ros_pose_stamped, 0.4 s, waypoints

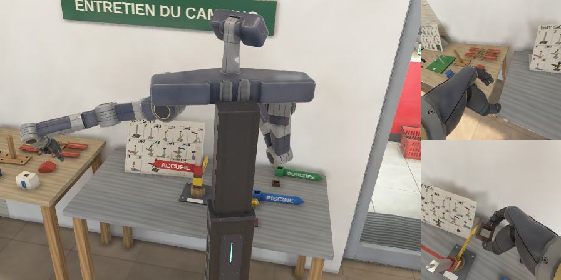R 457 -73 1121, 3 44 -90, 97 -23 -8, 36, tips 15 19 124, 24 70 125, 7 70 125, -10 43 56, -22 41 51. L 315 683 1039, 15 -40 -90, -94 -35 0, 56, tips 15 -12 125, 24 -82 125, 6 -83 125, -10 -40 66, -21 -40 59. Base. Camera -1229 253 1938, 87 -13 -48, -13 -99 3
right_pose: {position: {x: 0.4567, y: -0.0728, z: 1.1208}, orientation: {x: -0.771, y: -0.595, z: -0.152, w: 0.170}}
right_gripper: {position: 0.0357}
right_thumb: {thumb_x: 0.0147, thumb_y: 0.0194, thumb_z: 0.1242}
right_index: {index_x: 0.0235, index_y: 0.0701, index_z: 0.1253}
right_middle: {middle_x: 0.0066, middle_y: 0.0700, middle_z: 0.1253}
right_ring: {ring_x: -0.0101, ring_y: 0.0433, ring_z: 0.0558}
right_little: {little_x: -0.0217, little_y: 0.0414, little_z: 0.0508}
left_pose: {position: {x: 0.3145, y: 0.6831, z: 1.0391}, orientation: {x: 0.802, y: -0.556, z: 0.178, w: 0.126}}
left_gripper: {position: 0.0557}
left_thumb: {thumb_x: 0.0147, thumb_y: -0.0117, thumb_z: 0.1245}
left_index: {index_x: 0.0239, index_y: -0.0822, index_z: 0.1253}
left_middle: {middle_x: 0.0065, middle_y: -0.0826, middle_z: 0.1252}
left_ring: {ring_x: -0.0098, ring_y: -0.0403, ring_z: 0.0661}
left_little: {little_x: -0.0211, little_y: -0.0395, little_z: 0.0593}
base: {forward: 0.0000, left: 0.0000, turn_left: 0.000}

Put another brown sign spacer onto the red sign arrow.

right_pose: {position: {x: 0.3563, y: 0.0145, z: 1.1011}, orientation: {x: -0.798, y: -0.572, z: -0.154, w: 0.111}}
right_gripper: {position: 0.0213}
right_thumb: {thumb_x: 0.0156, thumb_y: 0.0292, thumb_z: 0.1228}
right_index: {index_x: 0.0232, index_y: 0.0650, index_z: 0.1242}
right_middle: {middle_x: 0.0064, middle_y: 0.0651, middle_z: 0.1241}
right_ring: {ring_x: -0.0104, ring_y: 0.0427, ring_z: 0.0560}
right_little: {little_x: -0.0213, little_y: 0.0414, little_z: 0.0508}
left_pose: {position: {x: 0.3142, y: 0.6830, z: 1.0394}, orientation: {x: 0.802, y: -0.556, z: 0.178, w: 0.126}}
left_gripper: {position: 0.0560}
left_thumb: {thumb_x: 0.0148, thumb_y: -0.0118, thumb_z: 0.1246}
left_index: {index_x: 0.0240, index_y: -0.0830, index_z: 0.1251}
left_middle: {middle_x: 0.0065, middle_y: -0.0824, middle_z: 0.1251}
left_ring: {ring_x: -0.0098, ring_y: -0.0403, ring_z: 0.0663}
left_little: {little_x: -0.0208, little_y: -0.0395, little_z: 0.0592}
